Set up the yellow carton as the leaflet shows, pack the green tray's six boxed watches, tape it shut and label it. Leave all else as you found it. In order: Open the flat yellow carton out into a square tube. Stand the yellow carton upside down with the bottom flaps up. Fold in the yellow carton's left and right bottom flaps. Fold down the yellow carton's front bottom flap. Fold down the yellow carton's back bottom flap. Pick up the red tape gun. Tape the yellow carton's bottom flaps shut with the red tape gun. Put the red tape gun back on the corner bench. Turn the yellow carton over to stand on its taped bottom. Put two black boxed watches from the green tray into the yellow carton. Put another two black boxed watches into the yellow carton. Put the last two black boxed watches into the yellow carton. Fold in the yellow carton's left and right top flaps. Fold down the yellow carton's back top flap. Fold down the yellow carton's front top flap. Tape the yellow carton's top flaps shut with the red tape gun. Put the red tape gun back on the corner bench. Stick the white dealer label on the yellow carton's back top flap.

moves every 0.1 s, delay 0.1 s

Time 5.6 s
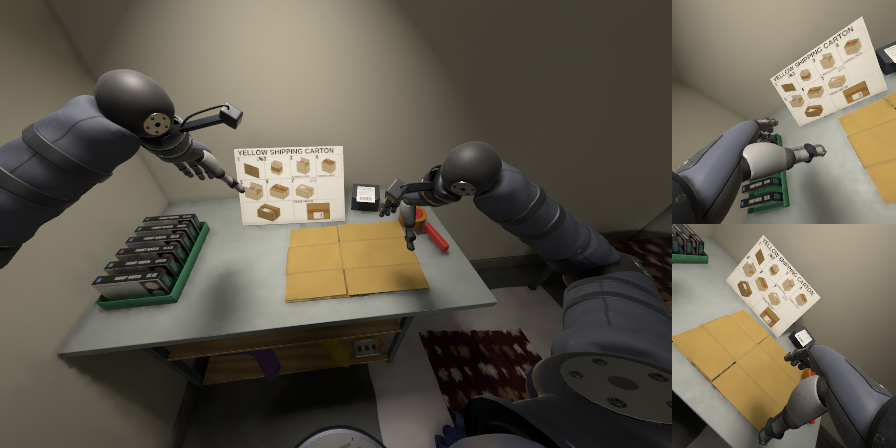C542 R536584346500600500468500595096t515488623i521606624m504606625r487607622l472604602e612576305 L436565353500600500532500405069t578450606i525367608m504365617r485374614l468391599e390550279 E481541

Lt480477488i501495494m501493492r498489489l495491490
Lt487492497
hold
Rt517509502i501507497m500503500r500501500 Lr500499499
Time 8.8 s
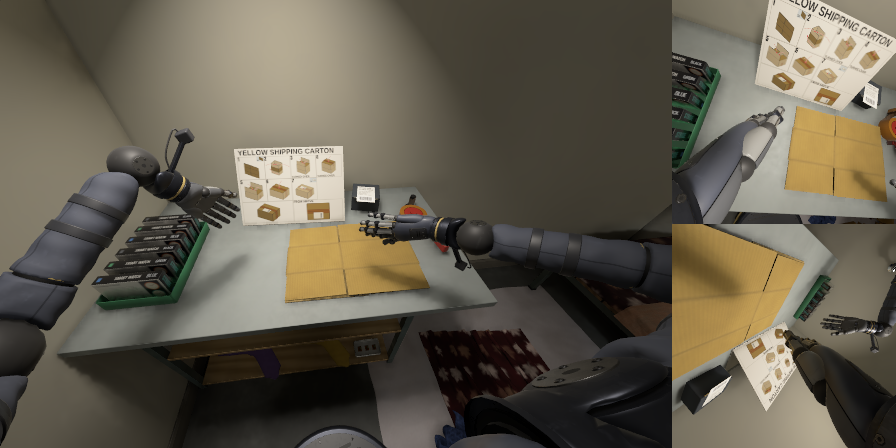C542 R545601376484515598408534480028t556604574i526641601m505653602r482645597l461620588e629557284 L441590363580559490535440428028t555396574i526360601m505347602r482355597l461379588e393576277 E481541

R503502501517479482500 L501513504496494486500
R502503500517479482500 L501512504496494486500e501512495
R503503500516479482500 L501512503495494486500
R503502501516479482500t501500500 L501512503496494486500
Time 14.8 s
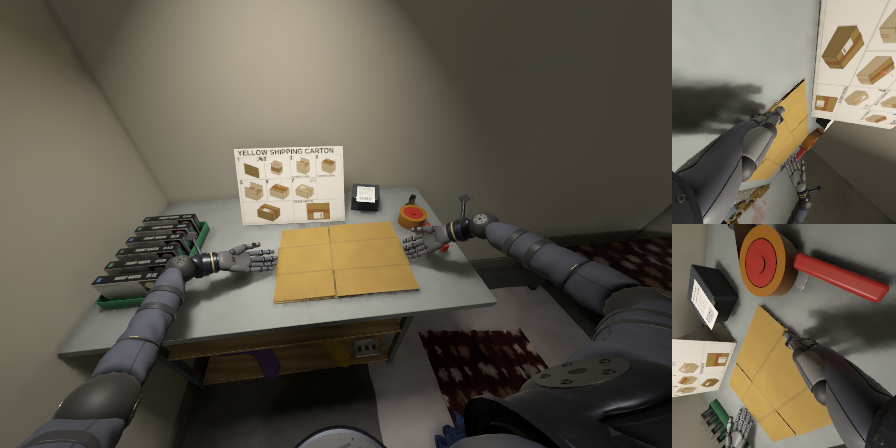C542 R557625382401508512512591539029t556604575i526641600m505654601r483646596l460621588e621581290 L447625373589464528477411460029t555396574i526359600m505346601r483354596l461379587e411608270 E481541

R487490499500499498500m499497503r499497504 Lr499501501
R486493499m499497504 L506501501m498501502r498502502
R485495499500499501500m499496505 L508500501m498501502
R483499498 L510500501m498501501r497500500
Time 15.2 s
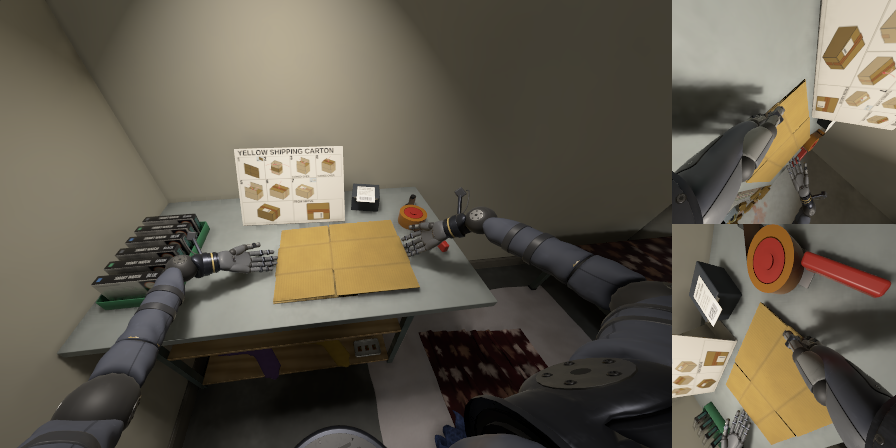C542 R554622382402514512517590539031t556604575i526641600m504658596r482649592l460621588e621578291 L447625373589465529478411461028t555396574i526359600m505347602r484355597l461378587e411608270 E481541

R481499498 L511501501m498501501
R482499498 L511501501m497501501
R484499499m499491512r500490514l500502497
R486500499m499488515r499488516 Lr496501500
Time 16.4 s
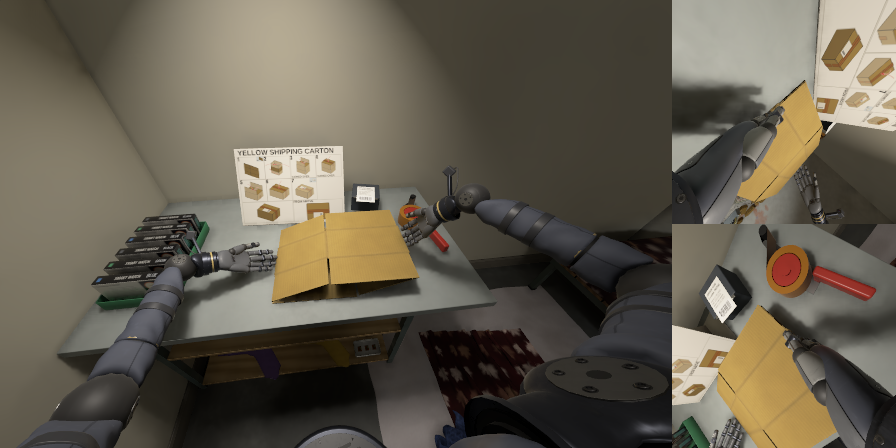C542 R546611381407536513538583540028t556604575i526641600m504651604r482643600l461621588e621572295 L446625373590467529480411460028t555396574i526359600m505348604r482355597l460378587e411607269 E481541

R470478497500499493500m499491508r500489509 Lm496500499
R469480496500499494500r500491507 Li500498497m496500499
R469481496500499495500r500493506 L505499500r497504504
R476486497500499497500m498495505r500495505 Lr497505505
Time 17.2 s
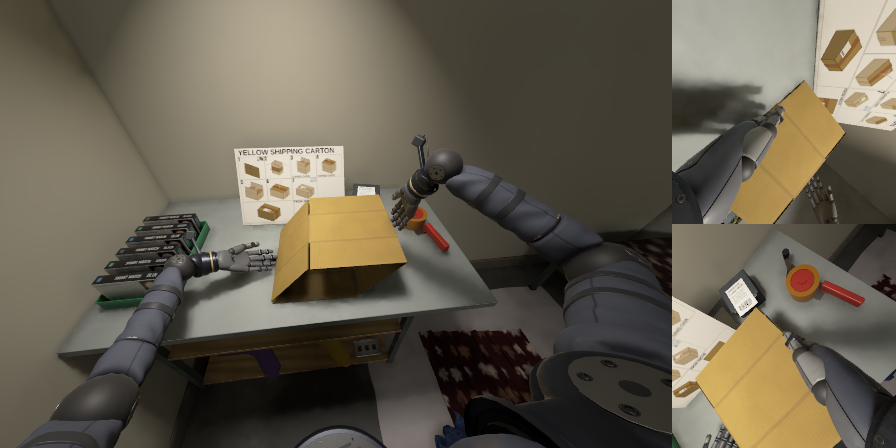C542 R532597380417555513555572542025t556604575i526641600m504646610r482637606l461621588e612574307 L446625373589466529479411460027t555396574i526359600m503349605r482355597l460378587e411607269 E481541

R487498499500500500500m499500500r500500501 L506500500m498497494
R470491497500500496500m499500500r500499501 L506500500m498495492
R456487496500499493500m499501499r500501500 L507500500m499494492
R450488496500499492500m499502498r499500500 L507501500m499498498r497503504
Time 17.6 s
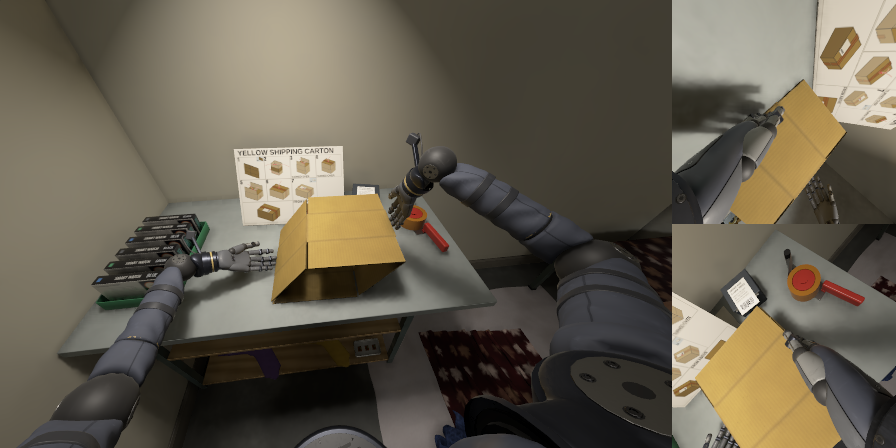C542 R527596380419557514557570542027t556604575i526641600m504650606r483641602l461621588e608575311 L446624373589466529479411460028t555396574i526359600m503347599r482353594l460378587e411607270 E481541

R449493496501500492500m499501499r499499501 L508501501m500500501
R450498496501500493500r499496503 L509501501m500500502r497504505
R451505496500500494500r499498502 L510501501m500500502r497505506
R451512497500500494500 L511501501m500501502r496506507
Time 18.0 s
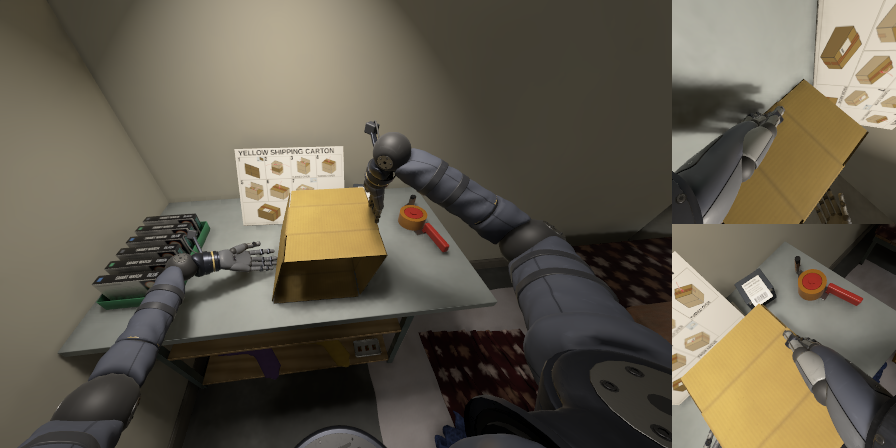C542 R508591378429569515567560544030t556604575i526641600m505655600r483646596l461621588e590574324 L448624373590466529479411460029t555396574i526359600m503344597r483353594l460378587e412608270 E481541

R451518497500499495500r498496504 Lm499501502r496507508
R453521497499499496500m497496505r497495506 L509501502m499502503r496507508
R456522497500500497500m498496504 L505500502501501493500m499499500
R458526497501500498500 L499501501501501488500m500501501r499506506
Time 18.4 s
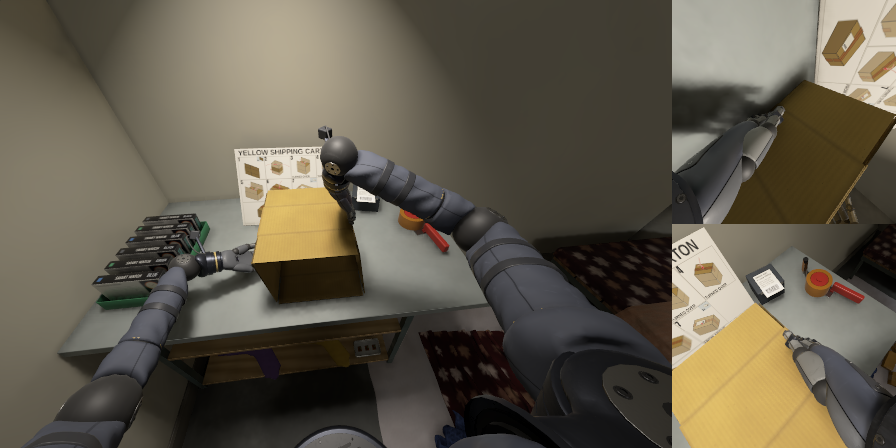C542 R489595376439578514574550544029t556604575i526641600m504654601r483645597l462621588e570573332 L450625373590466528478411460028t555396574i526359600m504346601r480355597l460378587e412608270 E481541

R461528498501500498500l498502497 L493503500502500485500r501504504
R463527497501500498500m500499502l499502497 L491504499502500485500m500501500r501504504
R471521495501499499500m500500501r500499501 L493503497501499488500m501500500r502502502
R487511493500496500500m501500501 L498500493499499493500r502502502
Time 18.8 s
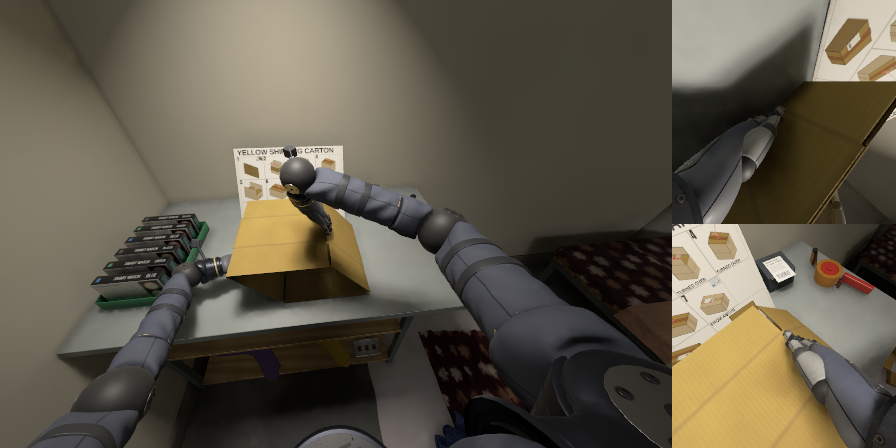C542 R472607375443581515577546544028t556604575i526641600m503652604r481643599l461621588e553576332 L447626372582450527463417459028t555396574i526359600m504347602r479358600l460378587e416607273 E481541

R498503491500494501500m501499501r501498502 L502498489498498497500m501501502r503503503
R501502490500494502500l500502498 L505497488498498498500m499501501e492517477
R501502491500494502500m501497503l499502497 L505497489498498498500i500498496
R500502492499493502500m501498502 L504497489498498498500i500497496
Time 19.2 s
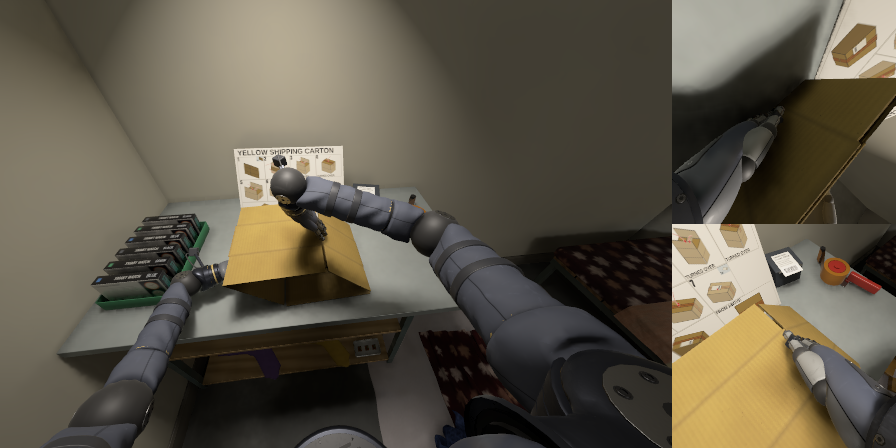C542 R469609372444582512575544549030t556604575i526641600m504655601r482646596l461621587e552577332 L446626369578446531460418460029t555396574i527358600m505346601r482355597l460378586e415612267 E481541

R501502492499493502500m501497503 L504498488498498498500i500497495m498501502l500499498
R502502491499493502500m501497504r501496504 L505498488498499498500i500497495m498502503r501504505
R502502491500493502500m501496504r501496505l500502497 L505498489498499498500i500498495m497502503l500498497
R502501491500493503500 L505498489498498498500i500498495r501505506l500498497
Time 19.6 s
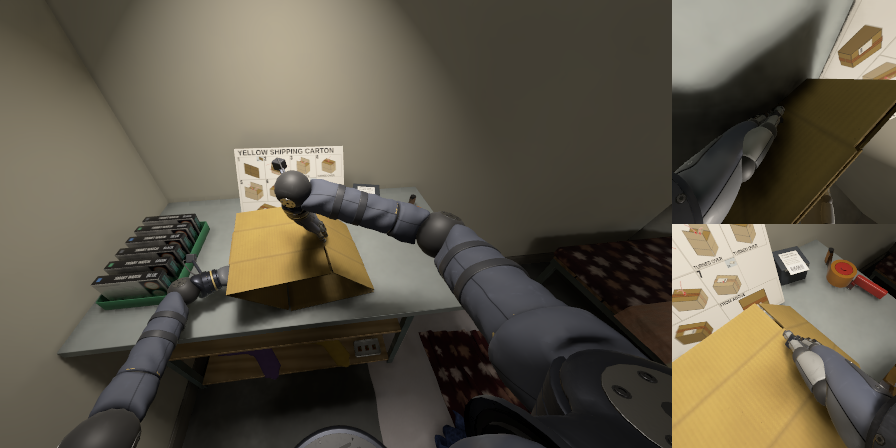C542 R470610368444582507571544556030t556604575i526642600m504655600r482646596l460621587e555577332 L447626365577447535461417461030t555396574i527357598m506345601r482355597l460379587e412617259 E481541

R502501491499493503500r500496505l499502496 L505498489498498498500i500499497
R502501491499493502500m500496505r500495505l499502496 L505498488498498498500i500500501m496502503
R502502492499493502500m500496505l499502495 L506497488498499497500
R502502491499492502500i500501499l499502496 L506497489498499497500m495502502
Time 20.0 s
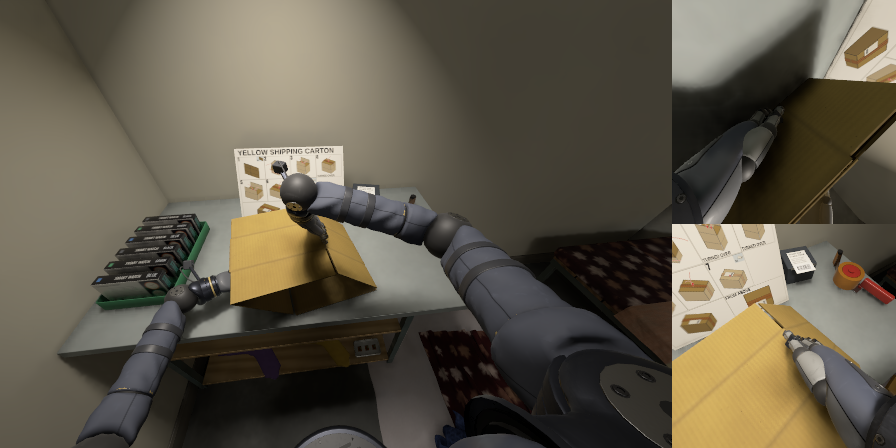C542 R471609364443582502565544562029t556604575i526642600m504654601r482645597l461621587e558578332 L448626360575448540462416462030t555396574i527355594m506346601r483355598l461379587e411620251 E481541

R502501491499492502500l500501498 L506498489498498497500m495504504
R502501491499493502500i501501498l500500501 L506498489498498497500
R502501491499493502500 L506497489498498497500m495503502r501504504
R502501491499493502500m501496505r500495505l500499501 L506497489m495502502
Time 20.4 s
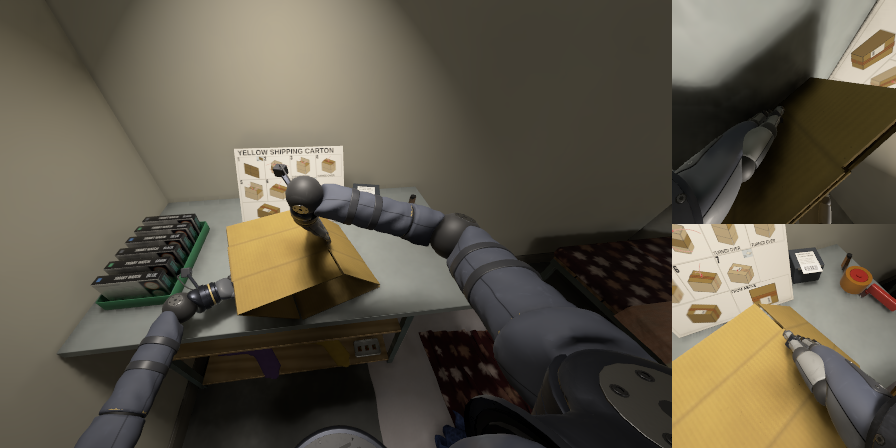C542 R473610361444582497559543568030t556604575i526642599m504654601r482645597l460624584e562578331 L449626356573448544462415463030t555396574i527356597m505346602r482356598l461379587e410623245 E481541

R502501491498493502500i500501499 L507497489499499497500
R503501491498493502500i500501499r500495505 L507497489498498497500
R503502492499493502500m500496504r500495506 L508498489498498497500
R502502491499493502500i500502498 L508498488499498496500m495503503
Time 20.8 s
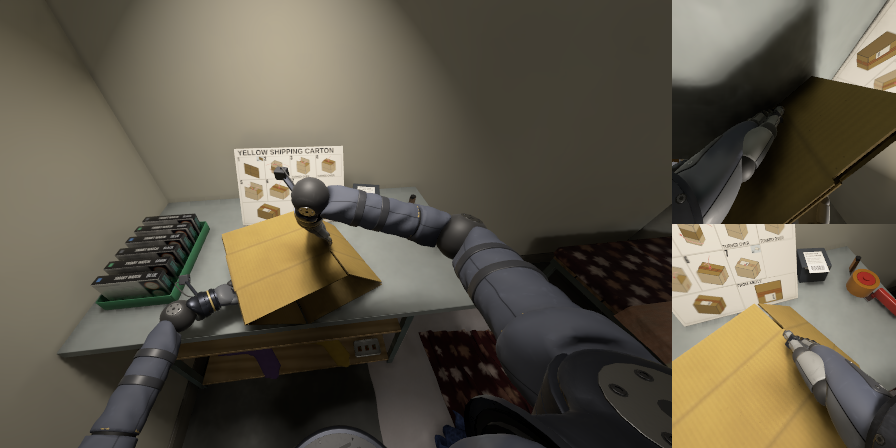C542 R474609357444582491553544573029t556604575i527641600m505654602r483644597l460623585e565578331 L450626352571448548462415464030t555396574i527356597m505346601r482355598l461379587e409624239 E481541

R502502491498493502500i500502497m500496504 L507498489499498496500
R502501491498492502500i500501498r500496505 L507498489498498496500
R503501491498492502500 L508498489m496504504r501503503
R503502491498493502500i500500499 L508498489499499497500
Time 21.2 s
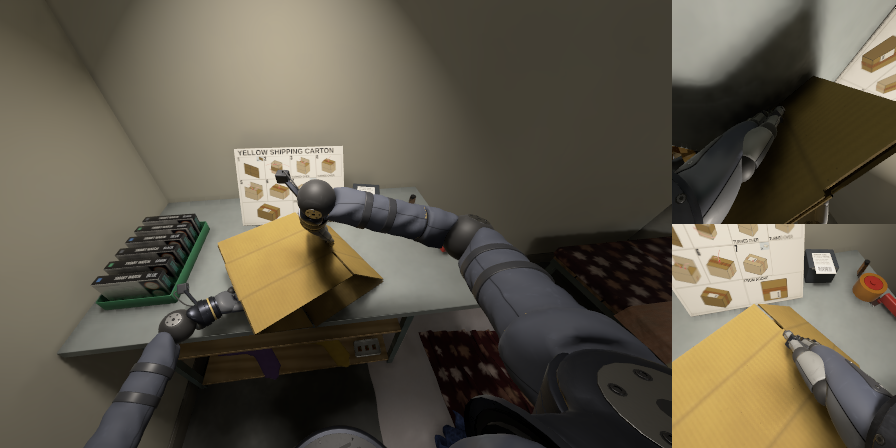C542 R476609354445583486546543578029t556604575i527641600m504653602r482645598l460623585e568578330 L451626347568448552461415465030t555396574i527356597m504346601r482356598l461379587e409626233 E481541

R503502491498493502500i500501499r500497504 L508498490499498496500
R503502491498493502500i500501499 L508498490499498496500
R503502491498493502500i500504495r500496504 L508497489499498496500m496504504
R503502491498493502500r500495505 L508497489499498496500
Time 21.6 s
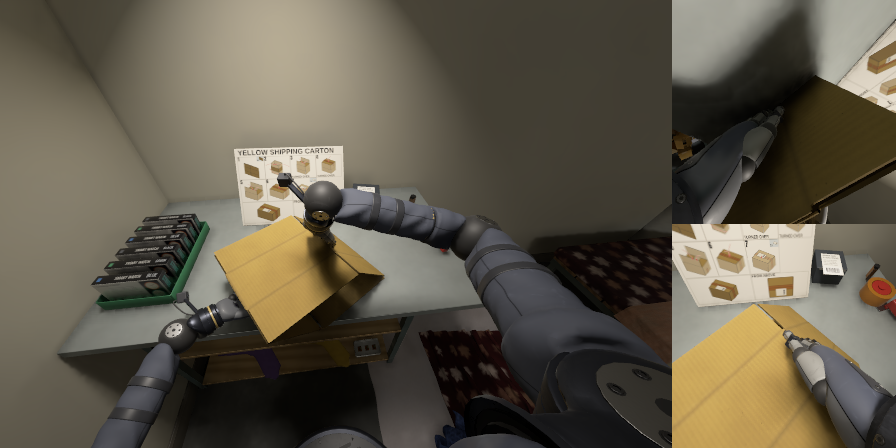C542 R478609351447582481539544581028t556604575i526640601m504654601r482646597l460623585e571578330 L453626343565448555461415466030t555396574i527356597m504346601r482356599l461378587e409627227 E481541

R503502491498492502500 L508498490499498496500m496504505
R504502491498492502500r500496504 L508498491499498497500m496505505
R504502492498493502500r500495505 L509498490499498496500m496504505r501502502
R503501492498493502500m500495505 L509497490499498496500
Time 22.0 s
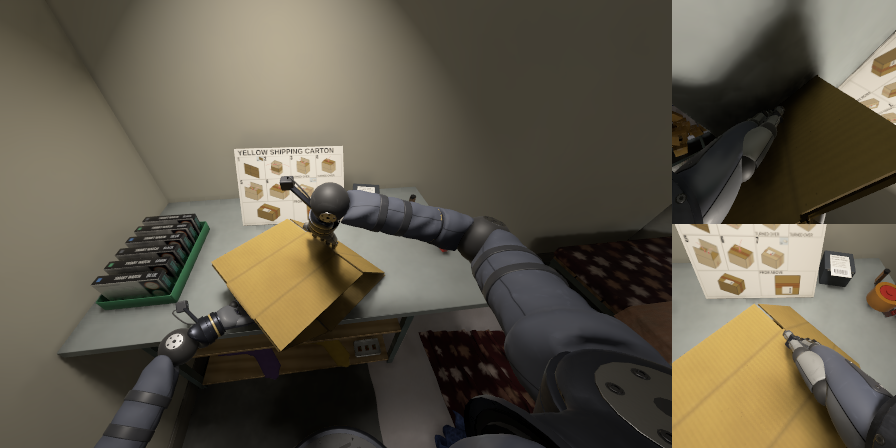C542 R480610348449582476531544585029t556604575i526640601m504654601r482645597l460623585e575578329 L455626339562448559460414467030t555396574i527356597m504347602r483357599l461378587e409627222 E481541

R503501491498493501500 L509497490499498496500m497504504
R503502491498493501500r500495505 L509497490500498496500
R507496499497494502500r500495505 L507498492
R515485513496496503500m501495505 Lr501501501
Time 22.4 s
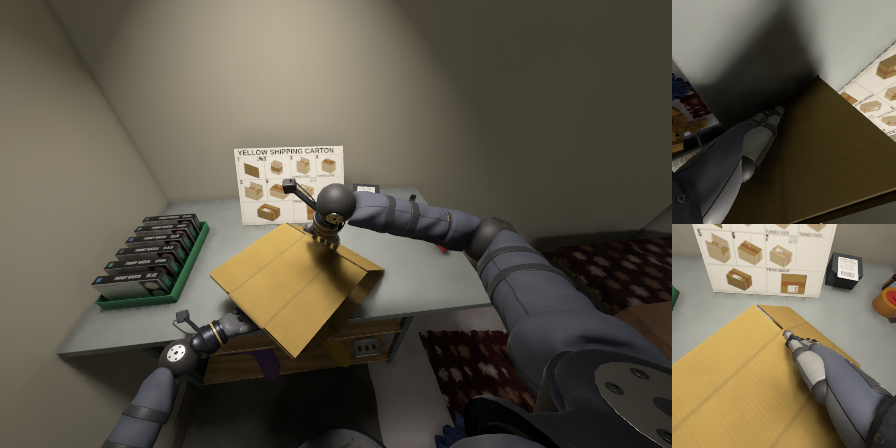C542 R481609345451583472524543587028t556604575i526640601m504653602r482645597l460623585e577578328 L457626335559448562459415468030t555396574i527356596m504347602r483357599l461378587e409627217 E481541

R521476525495498504500m501496505r500495505 L503497499501500498500m498504505
R524473531496500504500m500502498r500501499 L501498499m500503504r499497498
R525475532496500503500m500504496r500504497 L500499498500500499500m501502503
R526478533495500503500r500504496 L499498498m502501502r499498498
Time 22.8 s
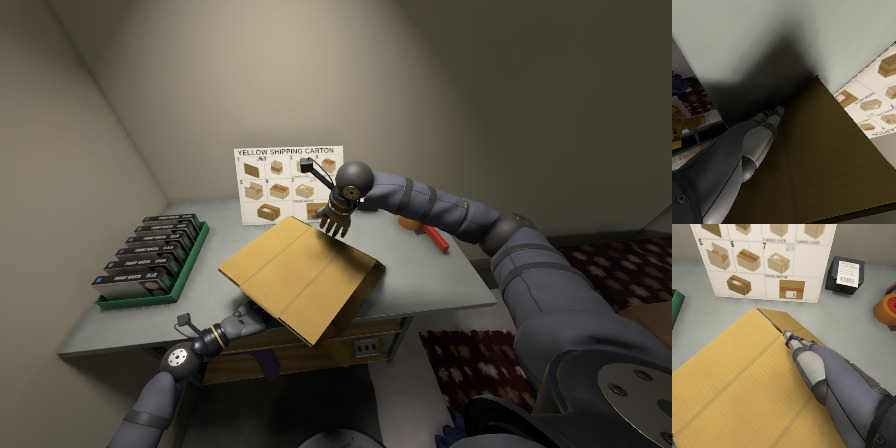C542 R489601353448579466519549585026t556604575i526640601m505649607r482640602l460623585e584573326 L458626334558447562458416467028t555396574i527356597m501349605r483357599l461378587e410628215 E481541

R526481534495500504500r500503497 L498497497m502498497r500499499
R526485535495500504500m500501499 L498495497m502497496r500500499
R527486535495500504500 L497493495m502496495r500501500
R527485534495500503500 L495490493m501497496r500500499l499498497
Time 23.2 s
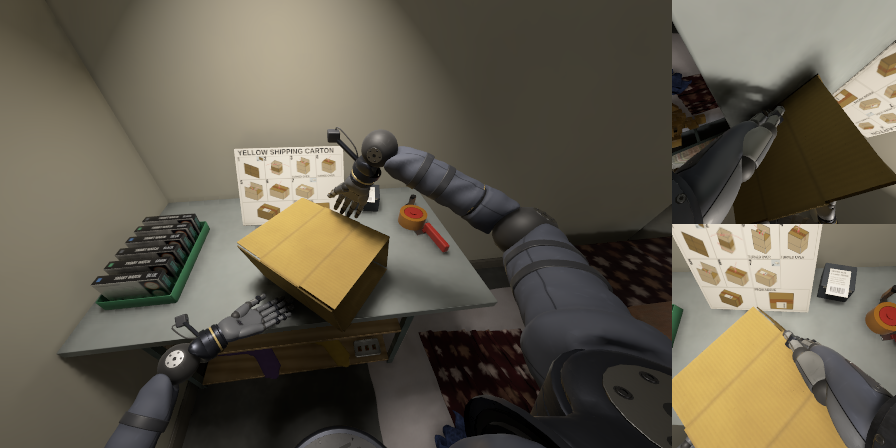C542 R500593368444573460516556581028t556604575i526640601m505653603r482645598l460623585e588569326 L457624333558447562457416467028t555396574i527356597m503350606r483355598l461378587e409627215 E481541

R525481533496500503500 L493486491
R523477531497500502500 L492483489m500497497
R517481523498500502500 L494485490m500497496
R509490511 L497493495
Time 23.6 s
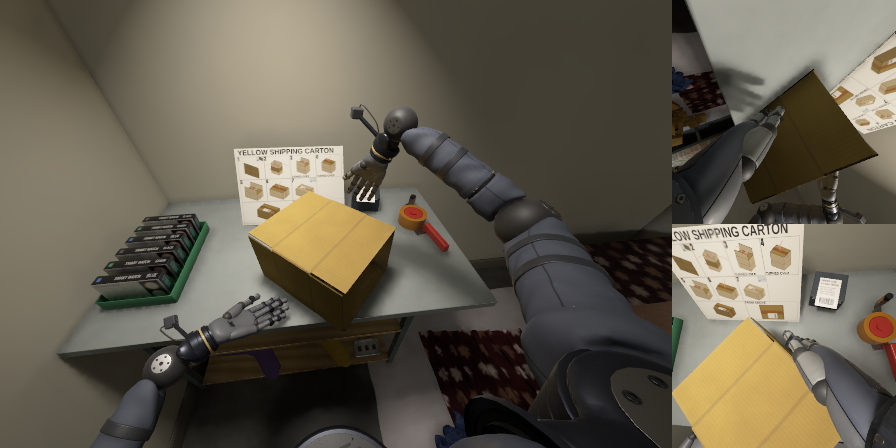C542 R511585382441568456513562578028t556604575i526640601m505653602r482645597l460623585e587565327 L455619329557447562457416467028t555396574i527356597m504349606r483356597l460378587e405625211 E481541

L499498499m500497496
Lm500497497
hold
hold
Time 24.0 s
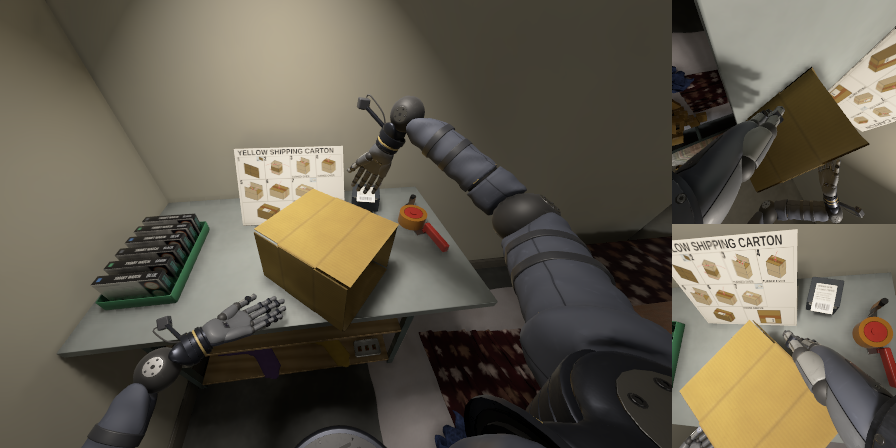C542 R513582384441567455512562577028t556604575i526640601m505653602r482645597l460623585e586564328 L454617328557447562457416467029t555396574i527356597m504348604r483355597l460378587e403624210 E481541

R500500500 Lm500498497
Lm500499499
Lm500501500
hold
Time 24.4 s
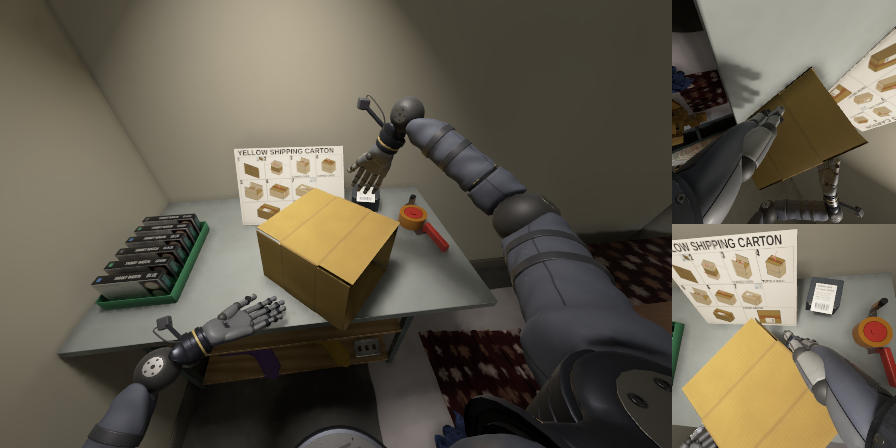C542 R513582384441567455512562577028t556604575i526640601m505653602r482645597l460623585e586564328 L454617328557447562457416467030t555396574i527356597m504345601r483355597l460378587e403624210 E481541

Lm500501501
hold
Li500501501l500499498
Lt512509505i499506506m500503503r500500501
Lt523535522i497514514m500515512r501506507l501499499
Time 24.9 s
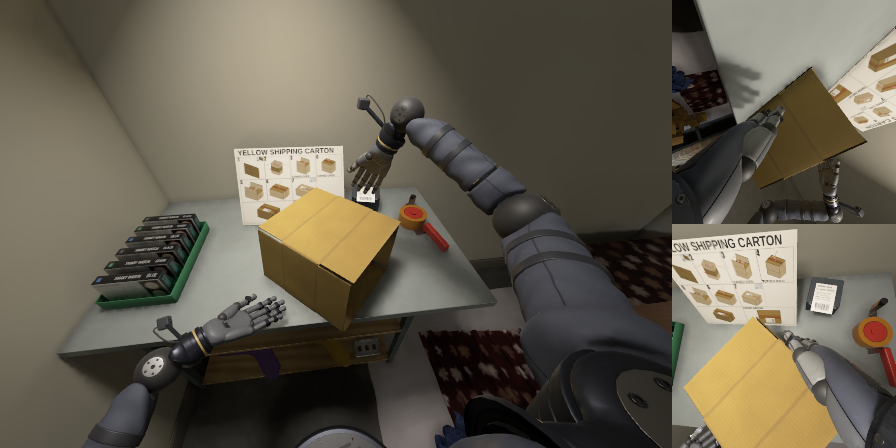C542 R513582384441567455512562577028t556604575i526640601m505653602r482645597l460623585e586564328 L454617328557447562457416467030t555396574i527356597m504346602r483355597l460378587e403624210 E481541

Lt513565540i495528523m500529519r503515514l503504504
Lt477587545i495531521m500535518r504531521l508511511
Lt442584530i497522513m500527511r504530517l509513512
Lt446557512i499513506m500517505l507508506
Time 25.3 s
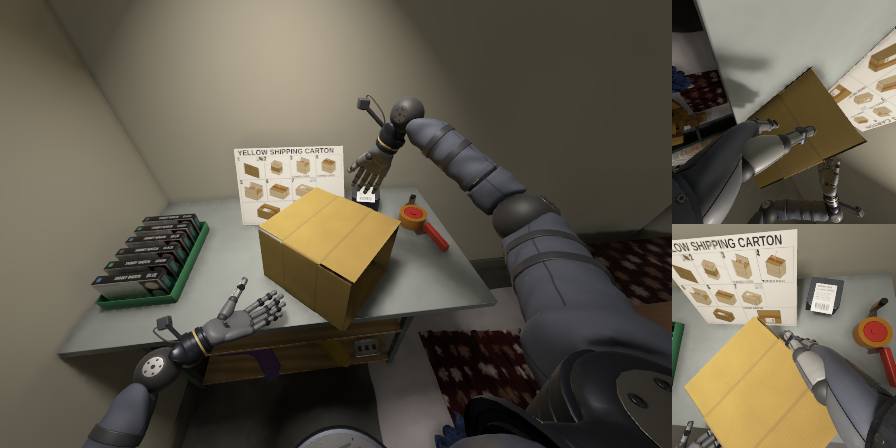C542 R513582384441567455512562577028t556604575i526640601m505653602r482645597l460623585e586564328 L454617328557447562457416467062t572455612i522382618m504374620r485371612l464384594e403624210 E481541

Lt471527500m500510502r501510503l504506504
Lt493512497i500502501
Lt494504498
Rt512491505i499498502m500497503r500499501 Lt494502499l501501501
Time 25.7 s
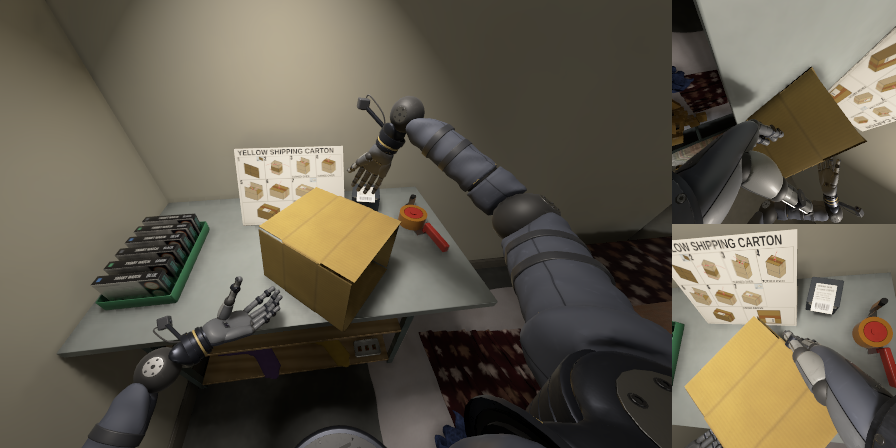C542 R513582384441567455512562577028t556604575i526640601m505653602r482645597l460623585e586564328 L454617328557447562457416467096t521510624i521394624m504392625r487393621l471395601e403624210 E481541

Rt523465522i497486513m500488511r502493507l501499502
Rt512434540i496478518m499475518r503485514l503496505
Rt476412545i496471518m499463518r504472520l507490512
Rt445417530m500466512r504472516l511482516
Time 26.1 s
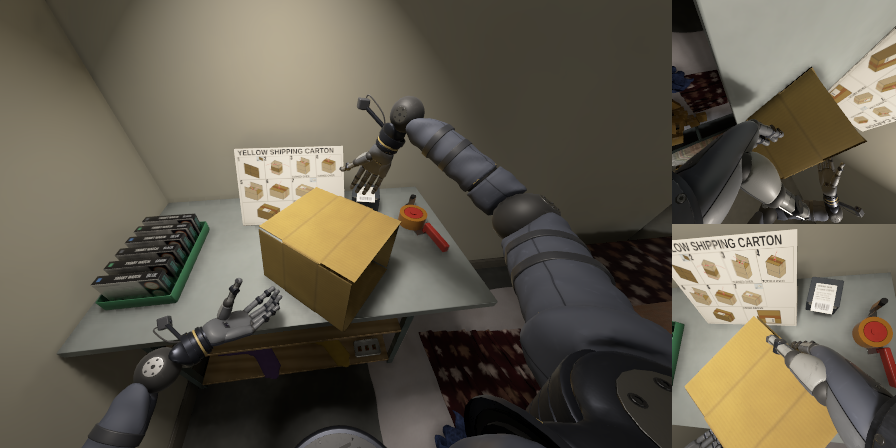C542 R513582384441567455512562577045t576574594i523627613m504641613r484638604l461622587e586564328 L454617328557447562457416467096t515512623i521394624m504393625r487393621l472396602e403624210 E481541

Rt447445511m500478505r502483509l508487511
Rt468471499i500495502r501488504
Rt486489497l501497502
R502501504501501500500t494504500i500495502m500494501r500490501l501496503 L501500501499500503500t500490502i500505502m500506500r500506500l500503502
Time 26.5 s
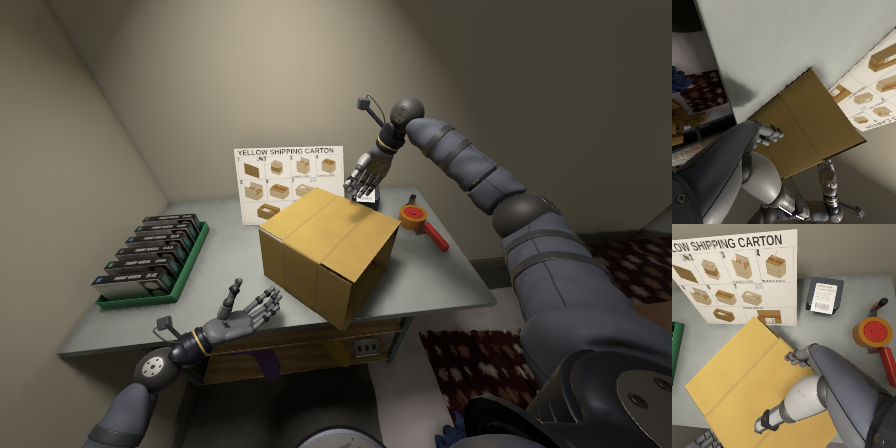C542 R513582384441567455512562577096t521492625i521606624m504607625r487612620l471605602e586564328 L454617328557447562457416467096t515512623i521394624m504393625r487393621l472396602e403624210 E481541

R508505517503501502500t497512501i500488501m500487500r500487500l501491504 L503499504498502514500t500483501i500512501m500513499r500513500l500509505
R515509530505502504500t499514501r500487500l501490505 L505497507496504525500m500511500r500513500
R519515535504503504500i500489500m500488500r500487500l501493503 L506497507496502530500t500489500i500511500m500512500r500513500l501509504
R519519534502503504500i500490500m500488500r500487500l501492503 L507497504498499531500t500495500i500510500m499512501r500506500l501509503
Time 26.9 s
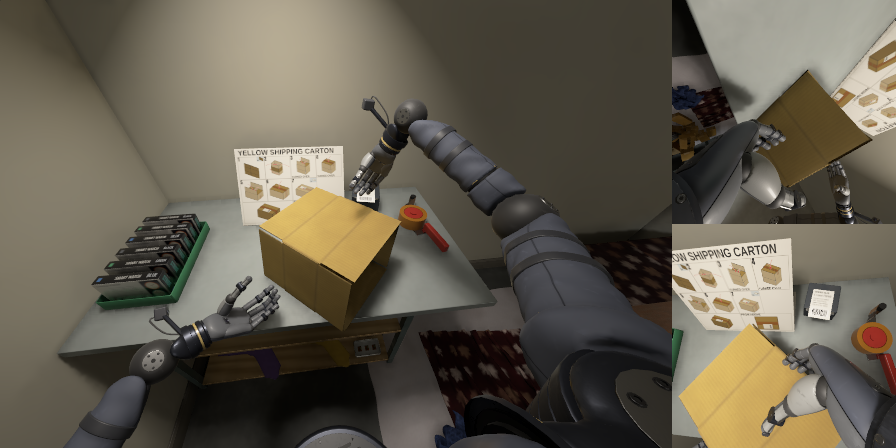C542 R516584391438567459512560579082t515498624i521595626m504596625r487596621l472595607e586564328 L456617330568460561473408471078t515497624i521405626m505404625r488404621l472403606e395618216 E481541

R518523531500503505500i500488500m500488500r500487500l500491502 L507497502500496531500t500493500i500503500m499502500r500505500l500505502
R517527527500504505500t500501498i500490500m500490500r500495500l500492501 L506497501501493531500t501480498i500508500m500503499r500504500l500504501
R514532523500504505500t500508499i500496500m500495500r500495500 L507499500503491531500t500499500i500499500m500501500r500504500l500503500e526520512
R511536520501504505500t500506500m500500501l500497500 L508500500506491530500t501490500i500507500m500507500e543530506
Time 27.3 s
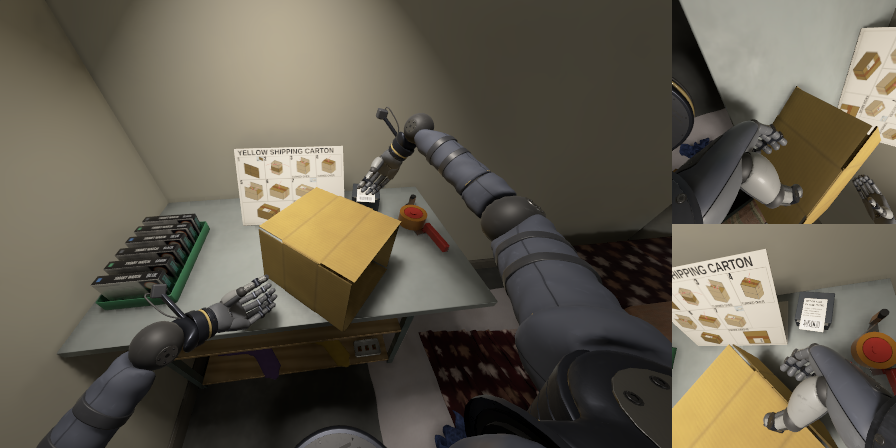C542 R524594405432563462511560579063t515504625i521582626m504582625r487582621l473585610e582566329 L459617330576494565517406471060t515487624i521413626m504411625r488412621l472410609e392616223 E481541

R507539515503504504500t500509500i500494500m500497500l500498500 L510503500510491528500t500509501i500501500m500503501e548530499
R504542509504504503500t500503500i500498500m500499500 L511507500513491527500t500506500m500502500e540523495
R499542503505503503500t500508499i500496499m500497499 L513510500516493526500
R495542499506503503500t500501500i500502500m500501500 L514513502520495524500
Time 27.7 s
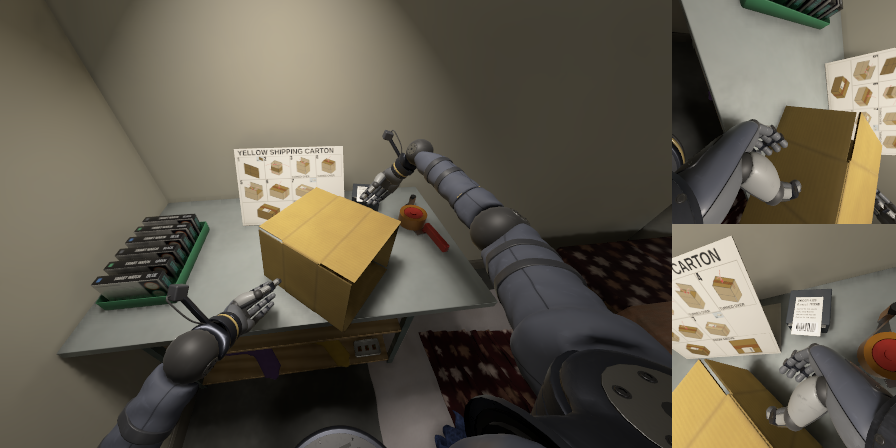C542 R527610411426559468512558581051t515513625i521578626m504579625r487580621l473582609e579573328 L462619331564514575557426465056t515487625i521417626m504416626r488415621l473413609e409627223 E481541

R493542496506502503500 L516517504523498521500e540515470
R491538492506502502500m500501500 L517518506524500518500e550515466
R489527488505502501500 L518517511521501513500e553512476
R489516486503501501500 L518514513515502508500e544508490
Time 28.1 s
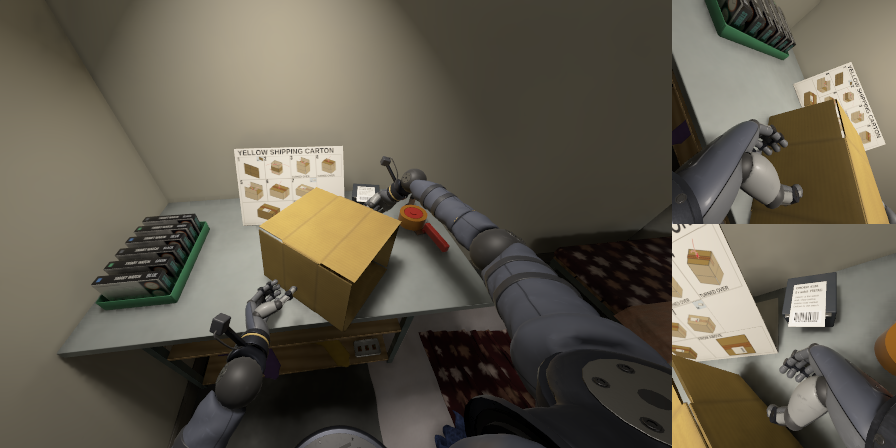C542 R524628410423559475512552585050t515514624i521579626m504580625r487580621l473582609e582584324 L468625333558507581577461449059t515491624i521416626m504416625r488415621l473413609e425633213 E481541

R493507491 L511508509508501503500e525503498
L503503504e509501500
L500501500500500500500e502500500
R500499499
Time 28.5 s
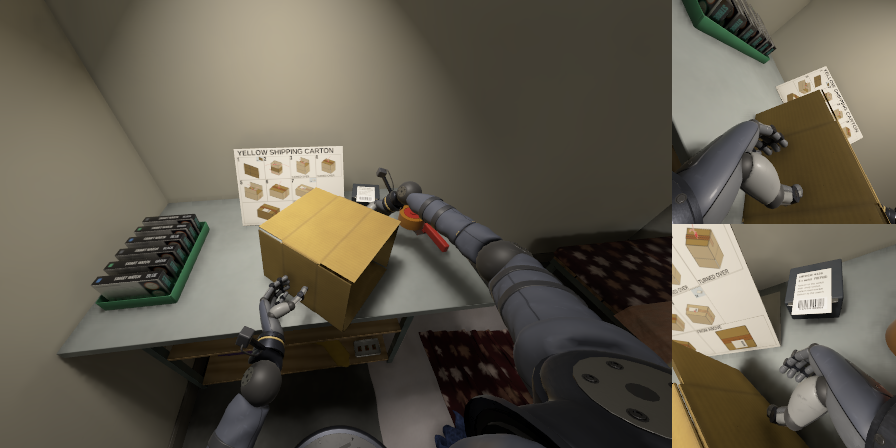C542 R521632406422559477512549586051t515514625i521579626m504580625r487580621l473582609e585587321 L473628337559499581578474443059t515491624i521416626m504416625r488415621l473413609e436635211 E481541

hold
hold
hold
L499500500
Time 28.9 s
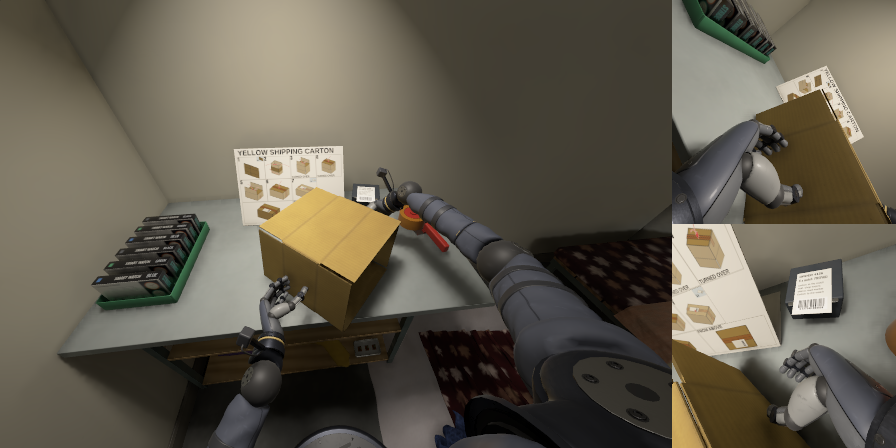C542 R521632406422559477512549586051t515514625i521579626m504580625r487580621l473582609e585587321 L473629337559500581578474443059t515491624i521416626m504416625r488415621l473413609e436635211 E481541

hold
L499499500
hold
hold
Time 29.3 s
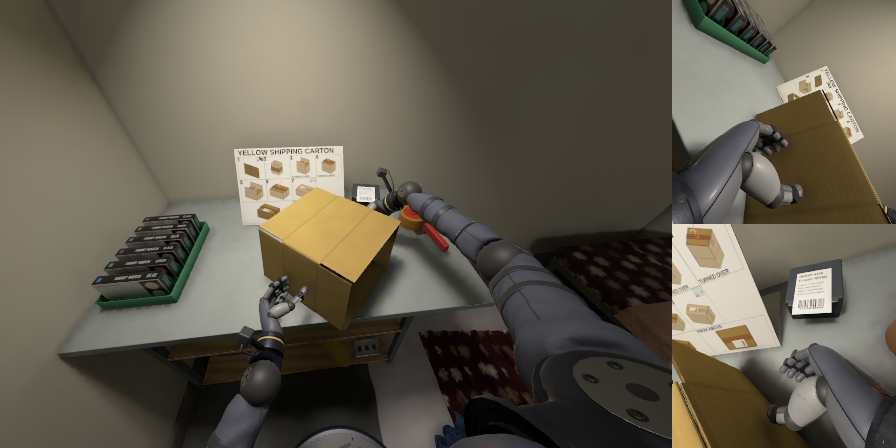C542 R521632406422559477512549586051t515514625i521579626m504580625r487580621l473582609e585587321 L473628337559500581578474443059t515491624i521416626m504416625r488415621l473413609e436635211 E481541

hold
R498500497 L502500503
R496500495 L504500506
R495500494 L505499508
R495499494500501500500 L505498508500501500500
